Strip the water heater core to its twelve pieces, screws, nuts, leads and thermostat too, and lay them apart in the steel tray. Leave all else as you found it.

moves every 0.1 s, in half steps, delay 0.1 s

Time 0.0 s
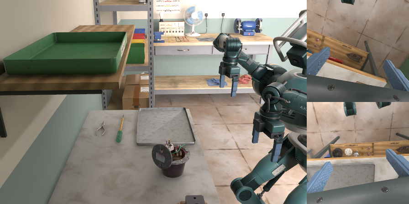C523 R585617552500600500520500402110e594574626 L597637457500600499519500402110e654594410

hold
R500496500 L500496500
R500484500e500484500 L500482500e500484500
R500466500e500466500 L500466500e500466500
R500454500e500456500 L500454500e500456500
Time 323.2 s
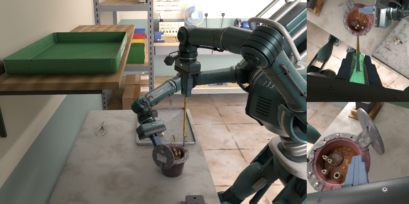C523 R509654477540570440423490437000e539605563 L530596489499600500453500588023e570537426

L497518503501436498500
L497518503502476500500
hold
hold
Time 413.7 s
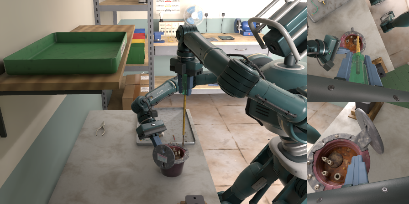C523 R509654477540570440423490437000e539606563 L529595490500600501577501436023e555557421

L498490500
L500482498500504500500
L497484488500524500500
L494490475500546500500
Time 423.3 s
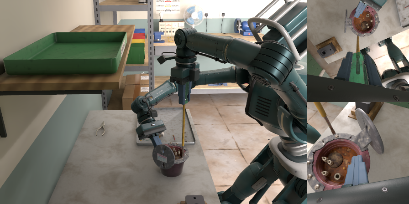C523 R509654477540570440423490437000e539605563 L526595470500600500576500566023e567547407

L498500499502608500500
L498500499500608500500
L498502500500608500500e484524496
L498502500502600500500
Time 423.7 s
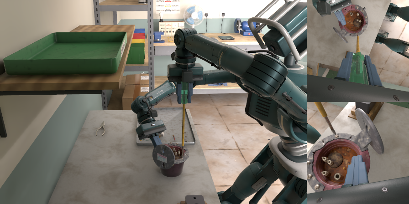C523 R509654477540570440423490437000e539605563 L526595469500600500600500499023e565551406

L498502500500562500500
L498502500500522500500
hold
hold
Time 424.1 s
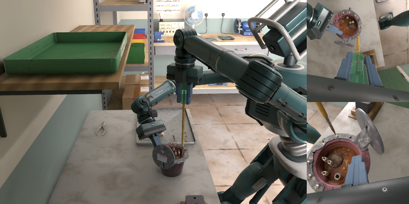C523 R509654477540570440423490437000e539605563 L526595469500600500588500452023e562554405

L496502499
L496504501
L496506501
L498506500
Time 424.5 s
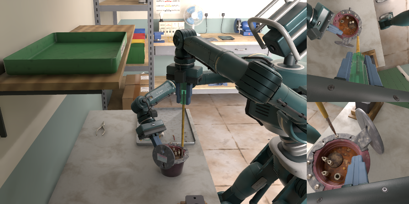C523 R509654477540570440423490437000e539605563 L526595469500600500588500452023e562554405

L500508500
L500512500500498500500
L498514500500488500500
L498514499500476500500
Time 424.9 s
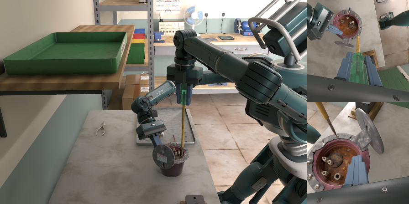C523 R509654477540570440423490437000e539605563 L526596469500600500588500453023e562554405

L498514499500470500500e506494499
L496514501500472498500e506492500
L496514501500482498500
L498514500500492500500
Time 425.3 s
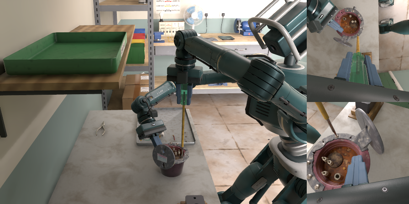C523 R509654477540570440423490437000e539605563 L526596470500600500596500471023e564552406

hold
hold
L498514499500458498500
L500514500500416498500
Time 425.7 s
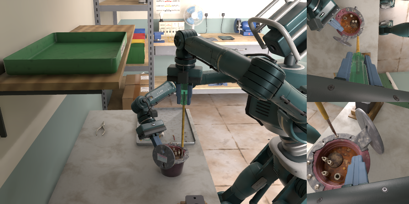C523 R509654477540570440423490437000e539605563 L526596470500600500596500473023e564552406

L500516500500400498500
L500516500500398498500e514478507
L498516500500398498500e515476509
L499516502499398496500e513480509
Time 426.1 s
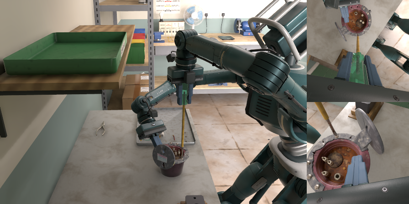C523 R509654477540570440423490437000e539605563 L526596469499600501592500539023e567548406

L499516502499400496500e513480511
L500516502500400498500e515478511
L500516502500398498500e515480511
L498516500501398496500e514480513
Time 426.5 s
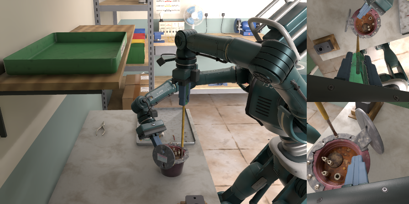C523 R509654477540570440423490437000e539605563 L526596470499600500540501591023e570542409

L496516501501398496500e516478515
L499516502501406498500e515480517
L499516502501440498500
hold
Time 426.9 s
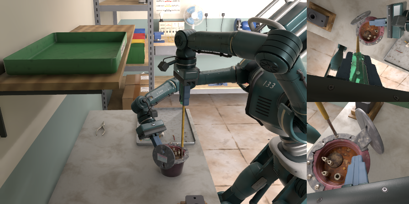C523 R509654477540570440423490437000e539605563 L526596470499600500469500595023e574537412

hold
hold
L500508500501542498500
L500498500502588500500
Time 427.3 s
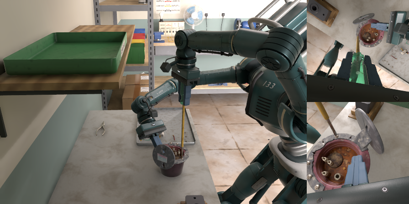C523 R509654477540570440423490437000e539606563 L526596470499600500460500592023e575537413

L500496498502602500500e481526480
L500496498502602500500
L498498499502604500500
L498500499500602500500e483524488
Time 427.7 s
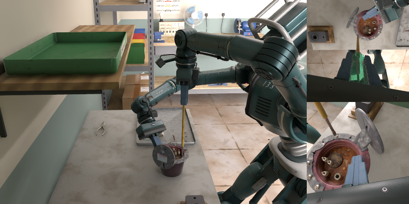C523 R509654477540570440423490437000e539605563 L527595470500600500531500595023e571542409

L498500499500602500500
L500500498502602500500e485522491
L498502499502602501500
L498502499500602502500
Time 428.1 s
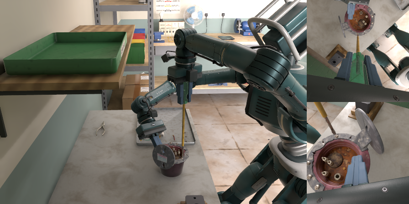C523 R509654477540570440423490437000e539605563 L526595469500600501593499537023e566549406

L498500499500602500500e484522496
L498500499500602500500
L498500500502604500500
L498502500502604500500e487520499
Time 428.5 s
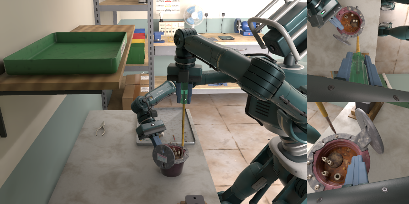C523 R509654477540570440423490437000e539605563 L526595469500600500595500470023e563553405

L496502501500602502500
L496500501500602502500
L498502500500604500500
L498502500500596500500e490518500
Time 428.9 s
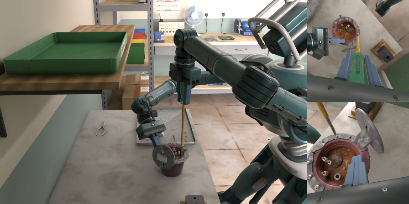C523 R509654477540570440423490437000e539605563 L526595469500600500536500407023e559559405

L498502500500558500500
L498500500500520500500
hold
hold
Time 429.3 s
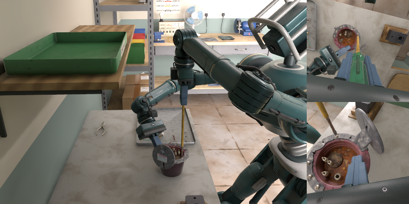C523 R509654477540570440423490437000e539605563 L526595469500600500501500400023e559561405

L498502500
L498504500
hold
L500506500
L500508500
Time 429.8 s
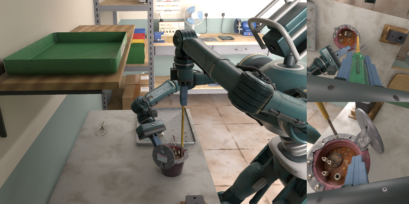C523 R509654477540570440423490437000e539605563 L526596470500600500501500400023e559561405

L498512500
L498512500500488500500
L498512500500476500500
L498512499501470498500
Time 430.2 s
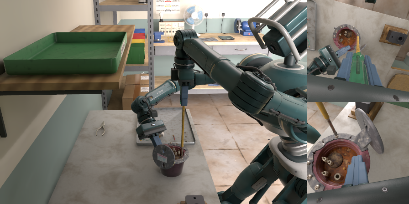C523 R509654477540570440423490437000e539605563 L526596470500600500504500400023e559561405

L496512499501472498500
L498512500500482498500
L498512500
hold
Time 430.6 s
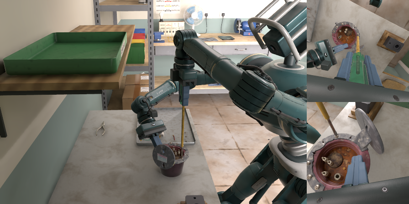C523 R509654477540570440423490437000e539605563 L526596470500600500522500403023e559560405

hold
L498504499502514500500
L498498500502528500500
L498498500500530500500e500498502
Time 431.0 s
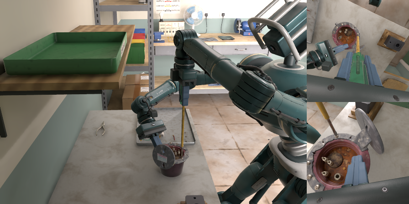C523 R509654477540570440423490437000e539605563 L526596470500600501513501401023e559561405

L498498500500526500500
L498498500500514500500
hold
hold
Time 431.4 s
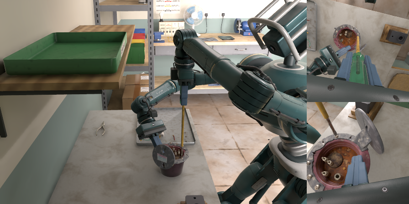C523 R509654477540570440423490437000e539605563 L526595470500600500501500400023e559560405

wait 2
L500502500
L500504500
L500506498
L498508499
L498512500
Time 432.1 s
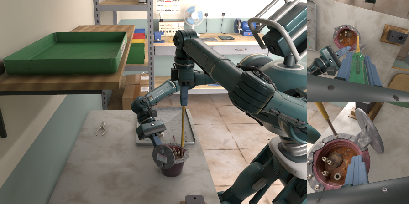C523 R509654477540570440423490437000e539605563 L526596470500600501501501400023e559561405

L498512500500488498500
L498512500500476498500
L498512499500470498500
L498512499500472498500
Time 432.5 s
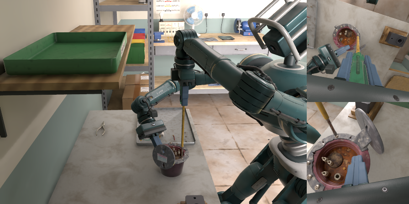C523 R509654477540570440423490437000e539605563 L526596470500600500510500400023e559560405

L498512499500482498500
hold
hold
L500506500500514498500
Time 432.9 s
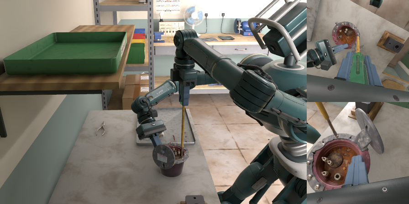C523 R509654477540570440423490437000e539606563 L526596470500600500523501403023e559560405

L500498498500528500500
L498496499500530500500
L498498500500524500500
L498500500500514498500
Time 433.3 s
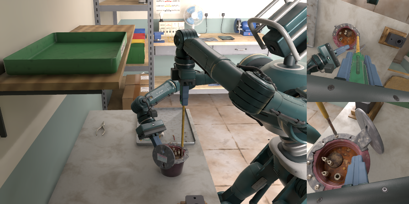C523 R509654477540570440423490437000e539606563 L526595469500600500505501400023e559561405

hold
hold
hold
hold
L499502502
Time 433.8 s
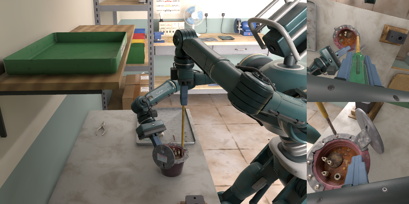C523 R509654477540570440423490437000e539605563 L526595469500600500501500400023e558561405

L499504502
L498506500
L498508499
L498512499500498500500
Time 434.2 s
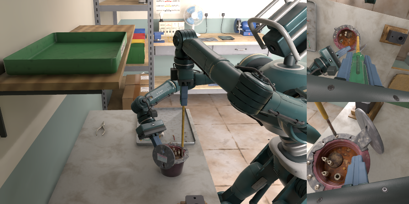C523 R509654477540570440423490437000e539605563 L526596470500600500501500400023e558561405

L498512499500488500500
L498512499500476500500e505494497
L498512499500470500500
L498512500500472500500
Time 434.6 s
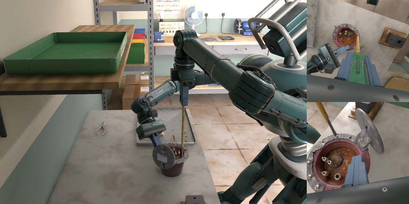C523 R509654477540570440423490437000e539605563 L526596470500600501512501401023e559560405

L498512500500482500500
hold
hold
L498514499500452498500
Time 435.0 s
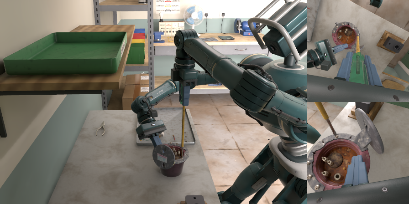C523 R509654477540570440423490437000e539606563 L526596470500600500522500403023e560560405

L498514499500406498500
L500516498500390498500e512482497
L500516498500390498500e514478499
L500516498500388498500e514480499
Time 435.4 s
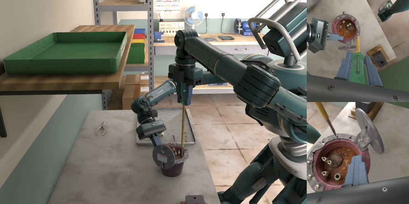C523 R509654477540570440423490437000e539605563 L526596470499600500577501436023e561557405

L498516499499388496500e513482501
L498516500499388496500e511480503
L500516500499388496500e514478505
L500516500500388498500e514478507
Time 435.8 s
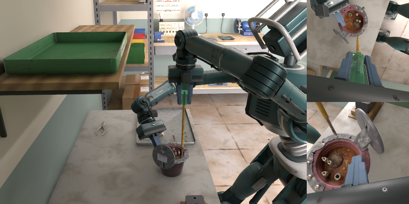C523 R509654477540570440423490437000e539605563 L526596469499600500599501514023e565551405

L500516502499388496500e514480507
L499516502499388496500e513478509
L499516502499388496500e515476511
L498516500501388498500e517476512
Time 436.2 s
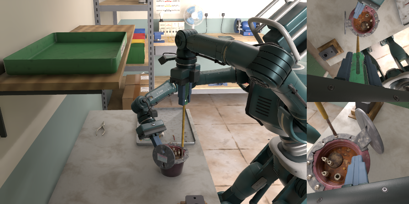C523 R509654477540570440423490437000e539605563 L526596470499600500557500582023e568545407

L498516500501388498500
L497516503499388496500
L497518503499396496500
L498518500501436498500
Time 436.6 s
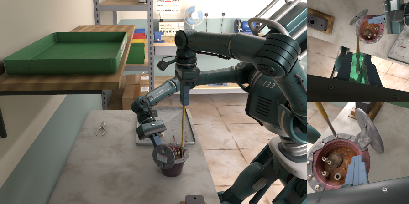C523 R509654477540570440423490437000e539606563 L526595470499600500478500598023e572540411

L498518499501476498500
L498518500
hold
L498516500501504498500
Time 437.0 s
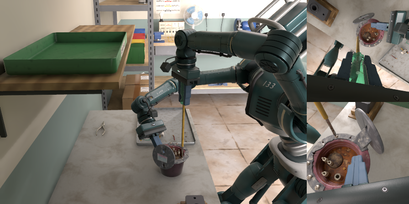C523 R509654477540570440423490437000e539605563 L526595470499600500461500592023e574538412

L498506499502542500500e494510491
L500498498502584500500
L500496498502602500500
L500496498502602500500e482524486
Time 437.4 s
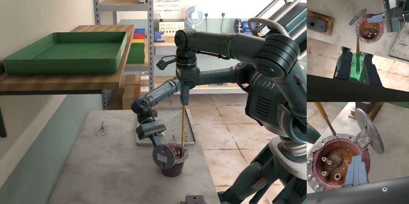C523 R509654477540570440423490437000e539606563 L526595470500600500512500599023e571542409

L500498498500602500500
L498498499500602502500
L498500499502602500500e483524490
L500502498502602500500
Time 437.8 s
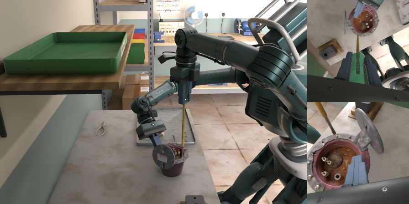C523 R509654477540570440423490437000e539606563 L526595470500600500572500569023e568546407

L498502500502602501500
L498500499500604502500e484522494
L498500499500604500500
L498500500500602500500
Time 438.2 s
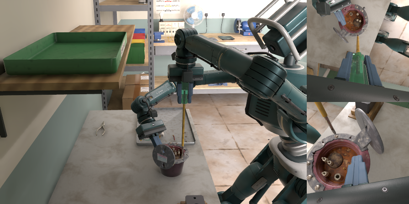C523 R509654477540570440423490437000e539605563 L526595469500600500599500488023e564552405

L498502499500602500500e487520499
L498502499500602500500
L498500500502602500500
L496500501502602501500e489520499
